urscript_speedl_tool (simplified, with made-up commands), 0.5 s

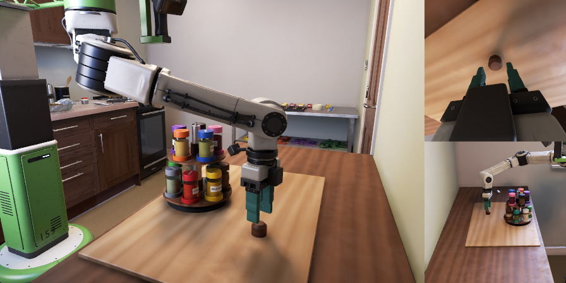R 108 317 601, 0 100 0, -63 0 -77, 49. Base. Camera 386, 0 24 97, 100 1 0

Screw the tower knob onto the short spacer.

speedl(in_tool([-0.001, -0.003, 0.072, 0.00, 0.00, 0.00]), a=5)
rq_move(179)
set_base([0.000, 0.000, 0.000])
